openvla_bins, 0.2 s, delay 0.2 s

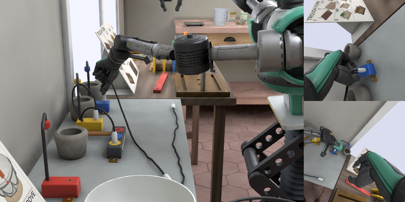R 69 -339 1476, 1 95 31, -99 -2 10, 15, tips 15 26 125, 15 69 126, 7 43 74, -10 40 66, -21 39 60. L -177 -41 1482, -38 91 17, 28 29 -91, 12, tips 15 -28 125, 16 -65 125, 7 -44 74, -10 -40 66, -22 -39 59. Base. Camera 1343, -1 -95 -30

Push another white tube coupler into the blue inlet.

128 128 128 128 128 128 40 128 128 128 128 128 128 128 128 128 128 128 128 128 128 128 129 129 128 128 128 128 6 128 126 128 128 129 128 128 128 128 128 128 128 128 128 128 128 128 128
